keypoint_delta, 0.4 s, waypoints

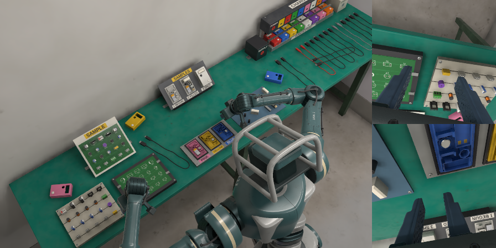R 138 1389 1063, -30 87 40, -80 0 -60, 27. L -255 1341 592, -24 97 9, -79 -14 -60, 60. Base. Camera 1474, -3 81 59, 100 3 0

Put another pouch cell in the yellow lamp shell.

R611525625500499500500500500 L500500500 B500500500
